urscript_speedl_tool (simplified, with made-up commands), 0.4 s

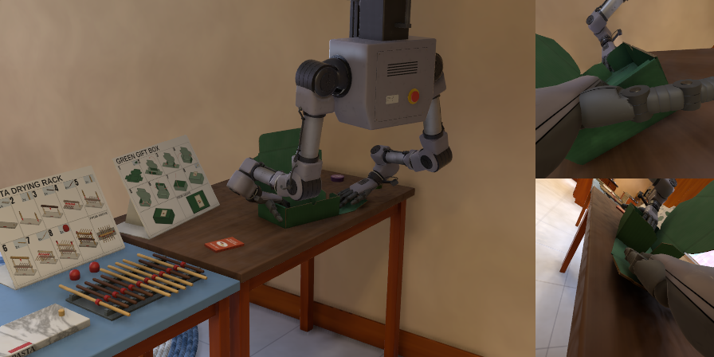R 344 937 2720, -20 98 -9, -88 -22 -42, 27, tips 54 104 74, 30 140 101, 5 151 104, -20 141 101, -44 122 85. L 35 905 2528, 22 97 11, -78 24 -58, 91, tips 115 2 63, 25 -99 126, 5 -108 125, -16 -107 122, -39 -99 105. Base. Camera 1707, 0 28 96, 100 0 0

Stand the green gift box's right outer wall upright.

right: speedl(in_tool([0.014, 0.021, -0.067, -0.21, 0.07, -0.28]), a=5)
right: rq_move(223)
right: set_thumb([0.000, 0.000, 0.000])
right: set_index([0.003, 0.015, -0.014])
right: set_middle([0.000, 0.008, -0.003])
right: set_ring([-0.002, 0.015, -0.014])
right: set_little([0.000, 0.000, 0.000])
left: speedl(in_tool([0.000, 0.000, 0.000, 0.00, 0.00, 0.00]), a=5)
left: rq_move(56)
left: set_thumb([0.000, 0.000, 0.000])
left: set_index([0.000, 0.000, 0.000])
left: set_middle([0.000, 0.000, 0.000])
left: set_ring([0.000, 0.000, 0.000])
left: set_little([0.000, 0.000, 0.000])
set_base([0.000, 0.000, 0.000])
